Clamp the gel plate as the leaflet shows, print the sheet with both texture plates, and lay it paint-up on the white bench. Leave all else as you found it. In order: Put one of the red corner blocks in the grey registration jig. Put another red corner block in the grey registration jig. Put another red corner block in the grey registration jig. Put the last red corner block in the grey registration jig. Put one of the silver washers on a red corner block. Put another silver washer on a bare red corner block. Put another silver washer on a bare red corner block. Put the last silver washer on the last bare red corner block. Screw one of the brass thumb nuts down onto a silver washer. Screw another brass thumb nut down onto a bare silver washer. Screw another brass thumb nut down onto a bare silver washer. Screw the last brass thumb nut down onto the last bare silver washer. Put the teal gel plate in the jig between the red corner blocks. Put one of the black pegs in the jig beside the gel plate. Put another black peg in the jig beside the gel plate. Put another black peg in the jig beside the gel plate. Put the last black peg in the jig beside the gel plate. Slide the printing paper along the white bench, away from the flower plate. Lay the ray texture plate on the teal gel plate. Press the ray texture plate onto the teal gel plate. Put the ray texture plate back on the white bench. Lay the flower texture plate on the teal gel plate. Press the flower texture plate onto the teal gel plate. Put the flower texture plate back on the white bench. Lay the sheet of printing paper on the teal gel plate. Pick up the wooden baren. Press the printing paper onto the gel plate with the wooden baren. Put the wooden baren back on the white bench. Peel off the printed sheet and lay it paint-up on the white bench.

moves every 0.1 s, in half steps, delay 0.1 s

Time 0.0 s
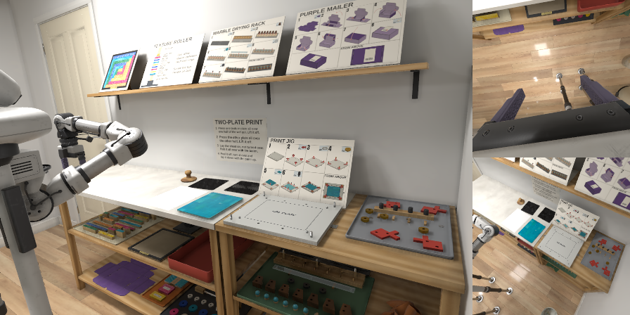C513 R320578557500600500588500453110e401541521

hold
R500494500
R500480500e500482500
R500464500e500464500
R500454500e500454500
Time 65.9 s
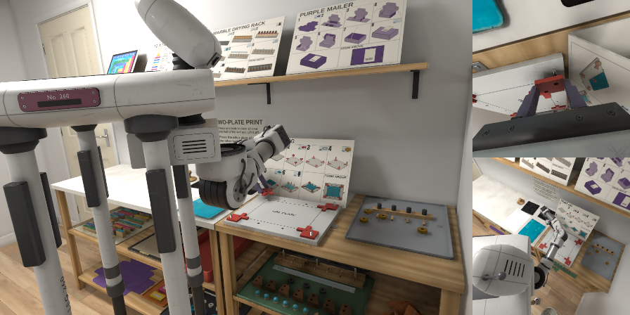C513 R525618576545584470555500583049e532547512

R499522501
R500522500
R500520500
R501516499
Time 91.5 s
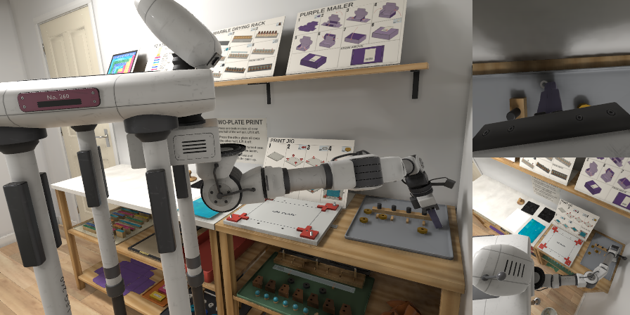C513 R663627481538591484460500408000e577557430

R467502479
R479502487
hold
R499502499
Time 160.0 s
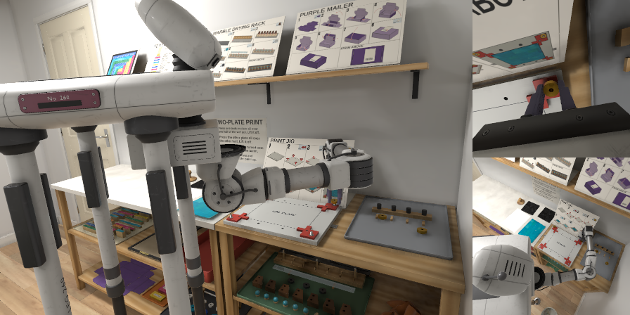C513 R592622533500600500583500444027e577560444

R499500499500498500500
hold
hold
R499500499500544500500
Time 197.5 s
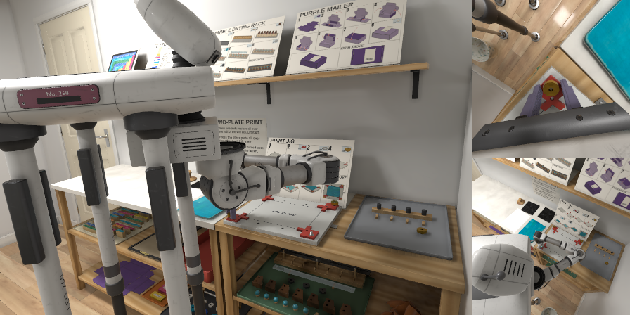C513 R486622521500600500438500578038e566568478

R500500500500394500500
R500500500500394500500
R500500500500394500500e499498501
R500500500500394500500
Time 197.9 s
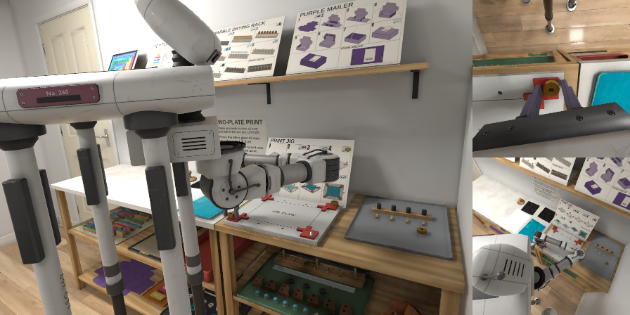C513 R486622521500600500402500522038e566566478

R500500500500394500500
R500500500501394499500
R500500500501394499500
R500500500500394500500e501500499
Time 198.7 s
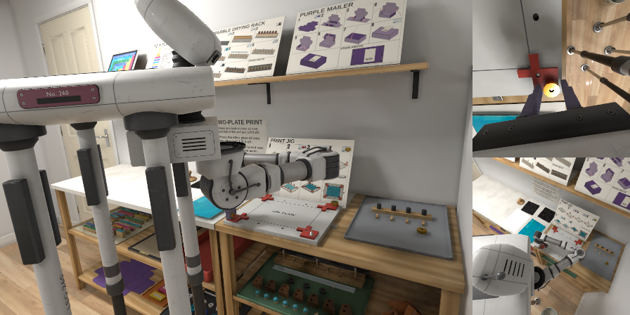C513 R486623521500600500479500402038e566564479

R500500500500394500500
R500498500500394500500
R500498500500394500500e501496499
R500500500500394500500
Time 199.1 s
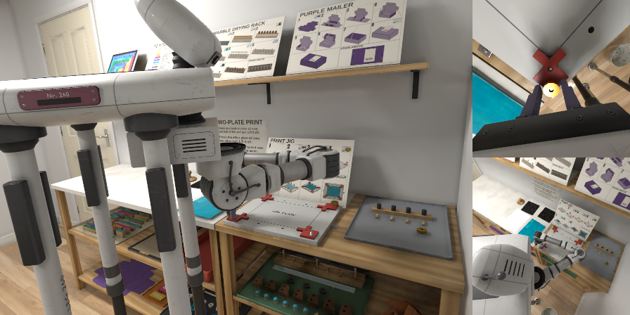C513 R486622521500600500562500422038e566563478

R500502500501394499500
R500500500501394499500e500500500
R500500500499394499500
R500500500499394499500
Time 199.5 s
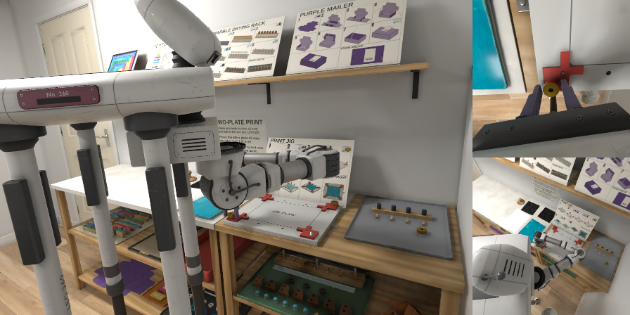C513 R486622521500600500599500489038e566563479

R500500500500394500500
R500500500500394500500e501498499
R500500500500402500480
R500500500500438500500
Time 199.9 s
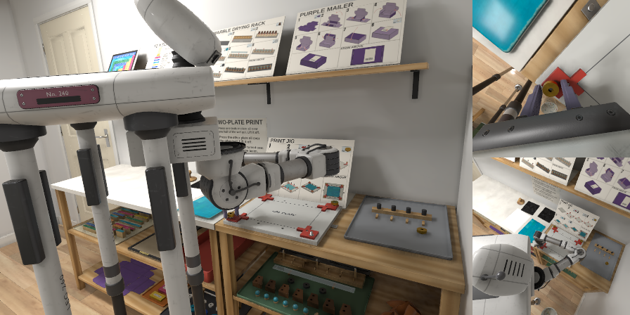C513 R486622521500600500582500557036e566562479

R500500500500476500500
hold
hold
hold
R501500501500544500500
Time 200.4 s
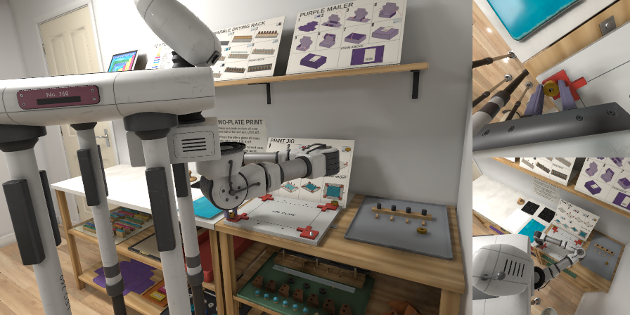C513 R486622521500600500579500561029e566561479

R501500501500588500500e501504499
R501500501500606500500
R501500501500608500500
R501500501500608500500e501510499
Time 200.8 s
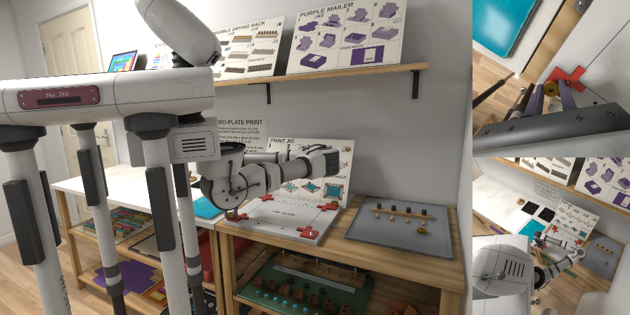C513 R486622521500600500600500506029e566562479

R501500501500608500500
R501500501500608500500
R501500501500606500500
R501500501500606500500
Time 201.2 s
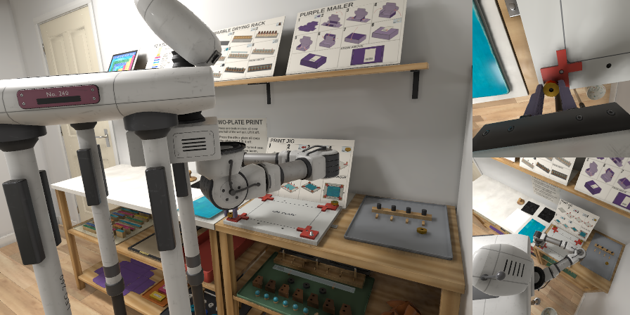C513 R486622521500600500568500426029e566563479

R501500501500608500500
R501500501500608500500e501508499
R501500501500608500500
R501500501500608500500
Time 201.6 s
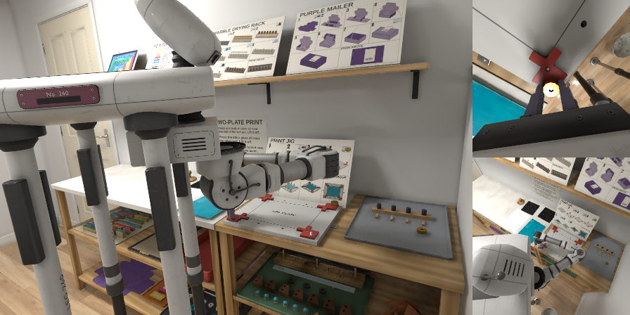C513 R486622521500600500496500400029e566564479

R501500501500606500500
R501500501500606500500
R501502501501608501500e500512497
R501502501501608501500
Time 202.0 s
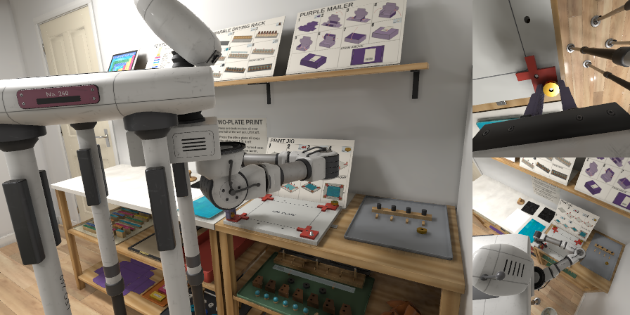C513 R486623521500600500433500425029e566565479

R501502501500606500500
R501502501500606500500
R501502501500608500500
R501502501500608500500e503512497
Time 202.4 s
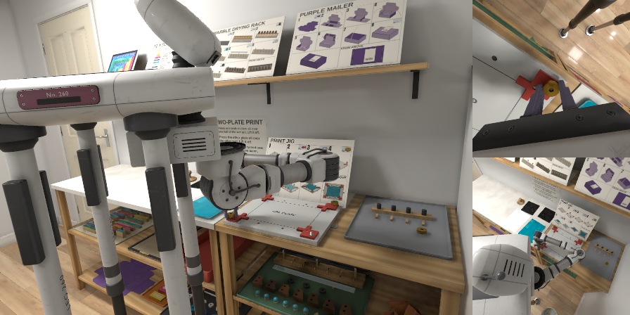C513 R486623521500600500400500504029e566566479

R501502501500608500500
R501502501500608500500
R501502501501606501500
R501502501501606501500
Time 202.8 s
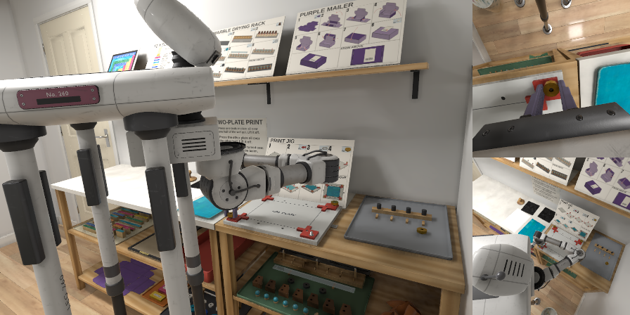C513 R486623521500600500432500574029e566568479

R501502501500608500500
R501500501500608500500e501514499
R501500501500600500510
R501500501500564500509
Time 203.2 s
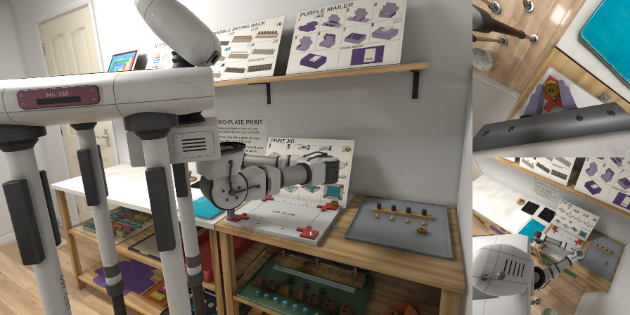C513 R486623521500600500502500600028e566570479

hold
hold
hold
hold
hold
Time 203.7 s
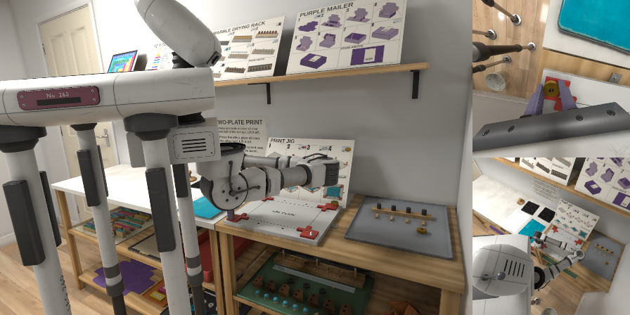C513 R486623521500600500513500599029e566570479

hold
hold
hold
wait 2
R500500500500458500500
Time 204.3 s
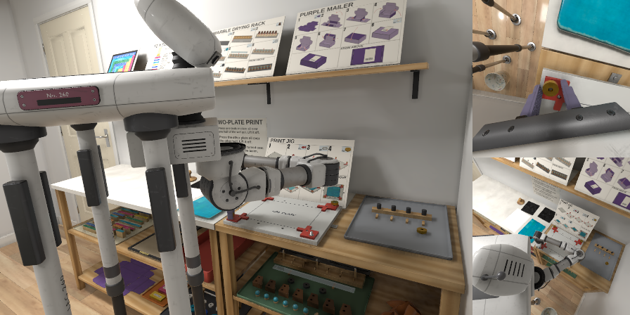C513 R486623521500600500513500599037e566570479

R500500500500414500500
R501500499500394500500
R501500499500394500500e499496499
R500500500500394500500
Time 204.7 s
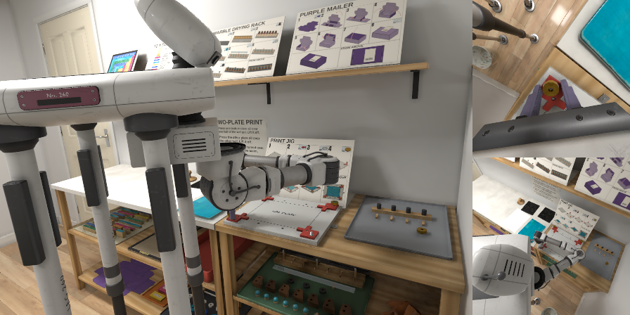C513 R486623521500600500454500589038e566568478

R500502500500394500500
R500502500500394500500e499496501
R500500500501394499500
R500500500501394499500
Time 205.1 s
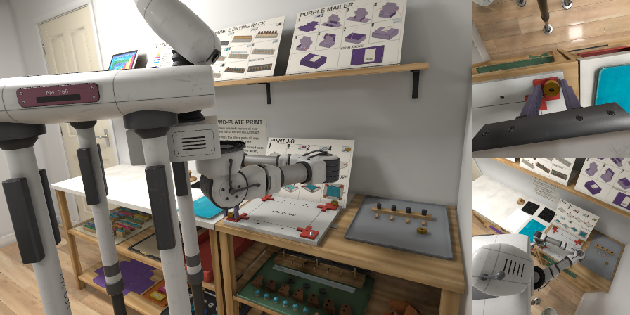C513 R486623521500600500405500531038e566567478

R500500500500394500500e499498501
R500500500500394500500
R500500500500394500500
R500498500500394500500
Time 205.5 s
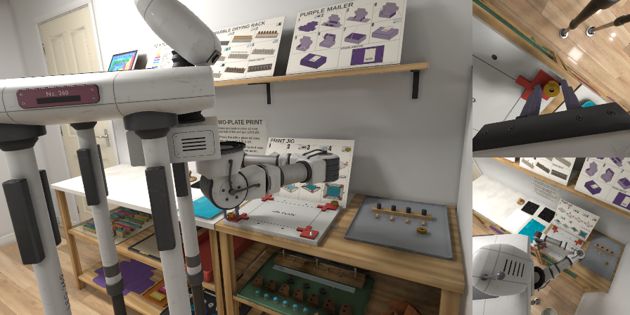C513 R486623521500600500416500446038e566565478

R500500500500394500500e501496499
R500500500500394500500
R500500500500394500500
R500500500500394500500e500496500
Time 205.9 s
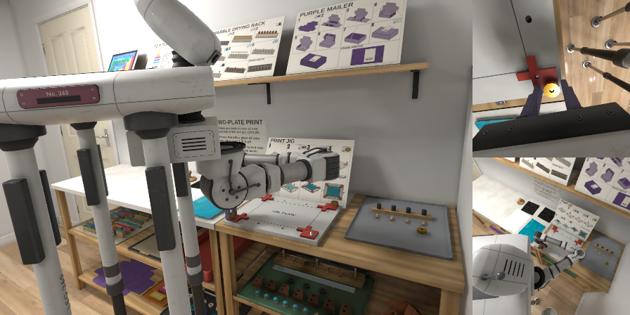C513 R486623521500600500478500402038e566564479

R500500500500394500500
R500500500500394500500
R500500500501392499500e499496501
R500500500501392499500
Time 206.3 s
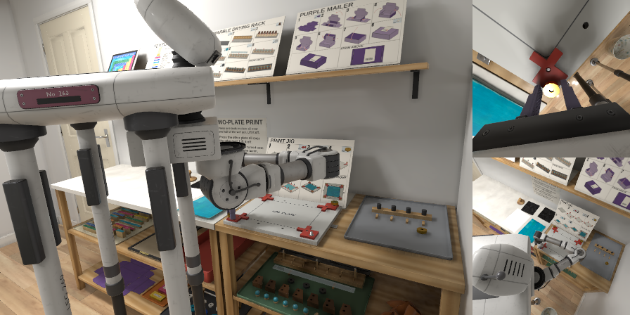C513 R486623521500600500545500411038e566563479

R500500500500394500500
R500500500500394500500e501496499
R500500500500402500480
R500500500500438500500
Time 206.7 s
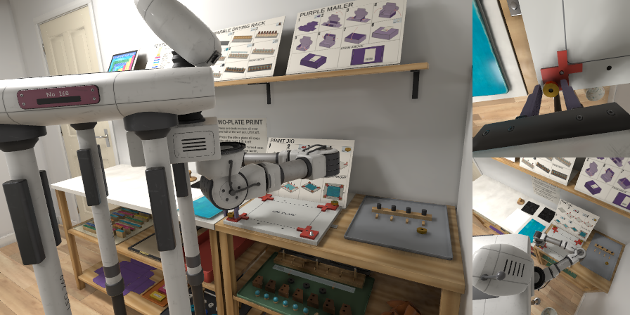C513 R486623521500600500597500477038e566562478

R500500500500476500500
R500500500
hold
hold
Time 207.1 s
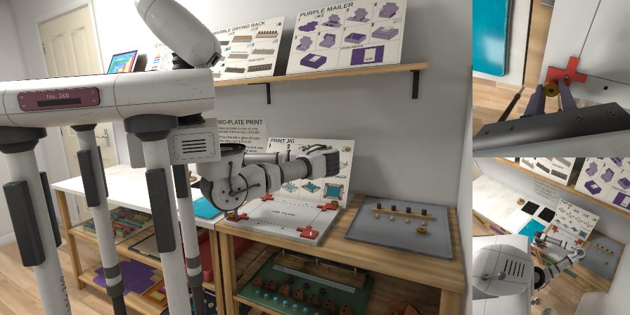C513 R486623521499600500599501488029e566562478

R501500499499544499500
R501500499499588499500
R501500499500606500500
R501500499500608500500
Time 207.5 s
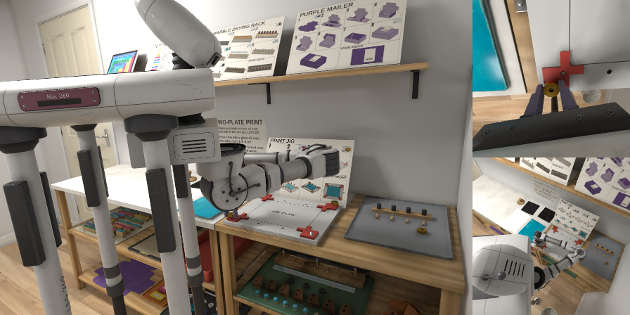C513 R486623521500600500574500433029e566562479

R500500500500606500500e500516500
R500500500500606500500
R500500500499606501500
R500500500499606501500
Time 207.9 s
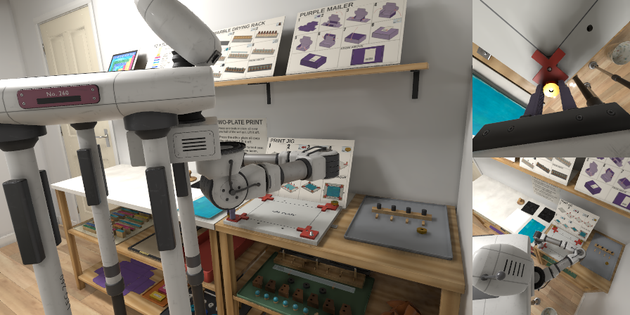C513 R486623521500600500515500401029e566564479

R500500500500606500500
R500500500500606500500e500508500
R500500500500606500500
R501500501500608500500
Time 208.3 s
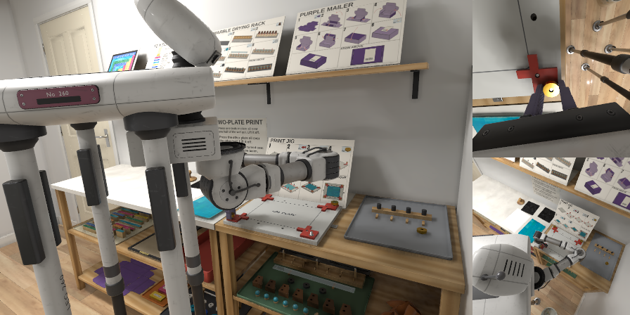C513 R486623521500600500433500426029e566565479

R501500501500608500500
R501500501500606500500
R501500501501606501500e500512497
R501500501501606501500
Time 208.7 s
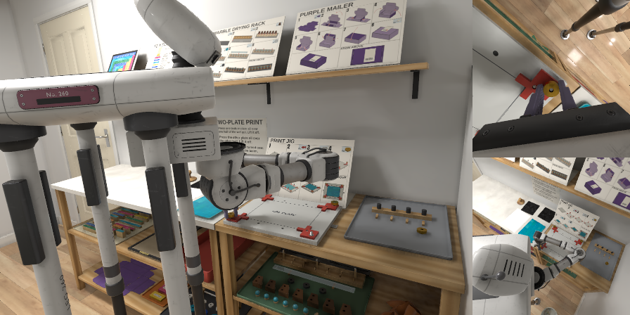C513 R486623521500600500400500495029e566566479

R501498501500606500500
R501498501499606501500
R501498501500608500500
R501498501500608500500e503510497
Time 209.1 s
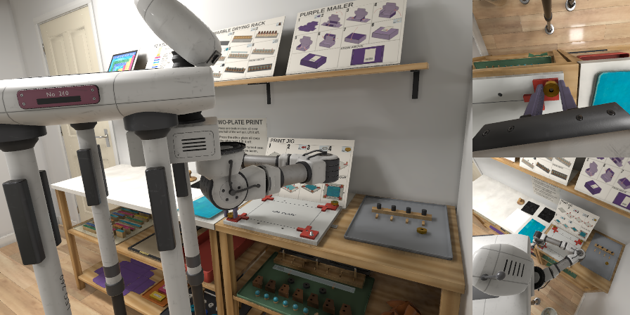C513 R486623521500600500420500559029e566567479

R501498501500606500500
R501498501500606500500
R501498501500606500500
R503498500500600500510e500510497
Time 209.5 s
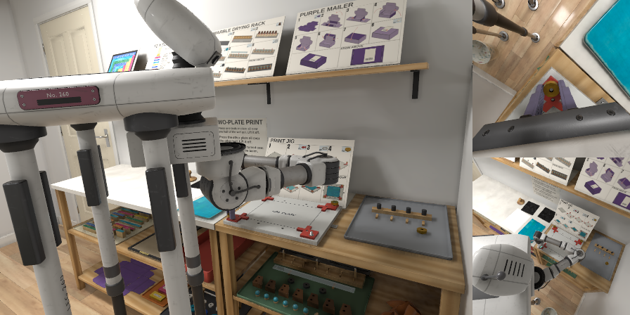C513 R486623521500600500494500600028e566569479

R503498500500564500509
hold
hold
hold
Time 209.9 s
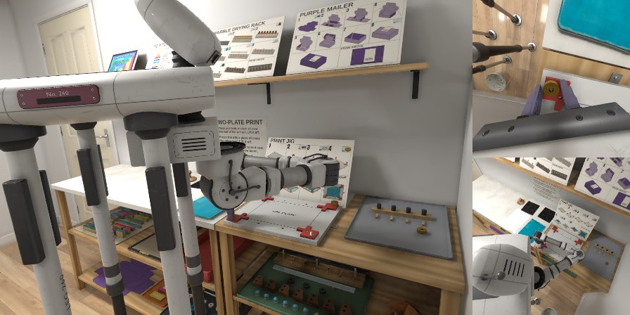C513 R486623521500600500513500599037e566570478

R500500500500500500500
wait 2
R500500500500456500500
R500500500500412500500
R500500500500394500500
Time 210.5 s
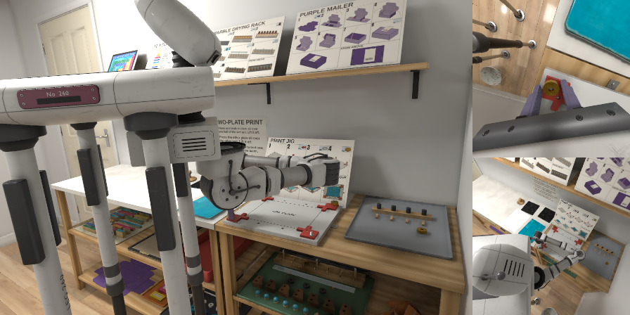C513 R486623521500600500473500596037e566569478

R500500500501394499500e500498500
R500500500501394499500
R500500500500394500500
R500500500500394500500
